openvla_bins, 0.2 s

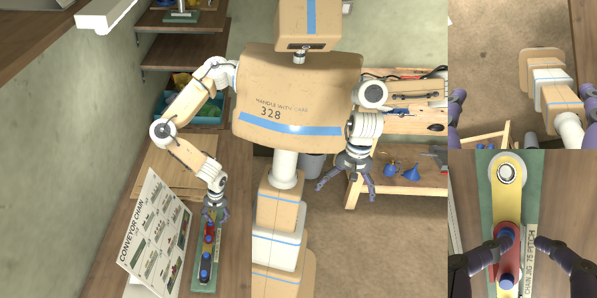R -33 285 1390, -1 78 63, 100 6 -5, 23, tips 0 -19 143, 0 21 146. L 344 122 991, 0 78 63, -96 -17 22, 126, tips 0 75 146, 0 -74 147. Base. Camera 1160, 0 -78 -63

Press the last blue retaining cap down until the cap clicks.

128 128 128 128 128 128 61 128 126 130 128 128 128 128 128 128 128 128 128 255 128 128 128 128 128 128 128 128 128
